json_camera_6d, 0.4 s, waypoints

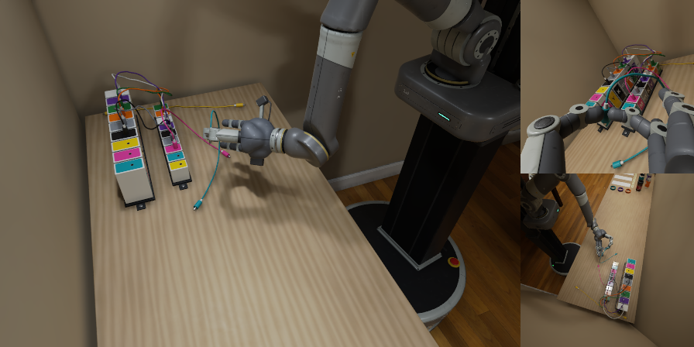R -127 -103 990, -92 -13 37, 38 -7 92, 4, tips 0 -17 157, 30 95 176, 0 11 159, -30 94 176. Base. Camera 813, 0 -71 -70
{"arm": {"position": [-0.127, -0.103, 0.990], "rotation": [0.098, -0.989, -0.113, 0.381, -0.068, 0.922], "gripper": 0.004, "thumb": [0.000, -0.017, 0.157], "index": [0.030, 0.095, 0.176], "middle": [0.000, 0.011, 0.159], "ring": [-0.030, 0.094, 0.176]}, "base": [0.000, 0.000, 0.000]}

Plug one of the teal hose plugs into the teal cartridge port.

{"arm": {"position": [-0.204, -0.104, 1.053], "rotation": [-0.015, -0.836, -0.548, 0.363, -0.515, 0.776], "gripper": 0.000, "thumb": [0.000, 0.003, 0.144], "index": [0.030, 0.095, 0.176], "middle": [0.000, -0.021, 0.134], "ring": [-0.030, 0.094, 0.176]}, "base": [0.000, 0.000, 0.000]}
